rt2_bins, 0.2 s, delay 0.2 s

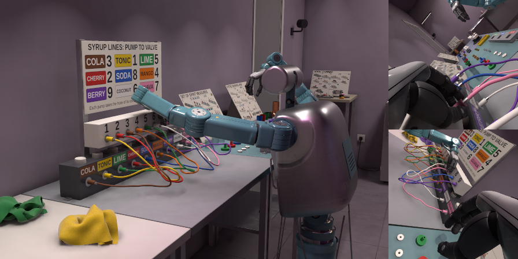R 424 -372 289, 8 17 -98, 58 79 19, 25, tips 15 27 124, 24 67 126, 7 67 125. L 657 142 196, 6 -43 -90, 2 90 -43, 9, tips 19 -35 124, 25 -60 126, 7 -60 125. Base. Camera -335 1840 520, 44 -88 -18, -89 -45 0

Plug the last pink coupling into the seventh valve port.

0 128 128 128 128 128 128 190 128 128 128 128 128 128 128 128 128 128 128 128 128 128 128 255 128 128 128 128 128 128 128 128 128 128 128 128
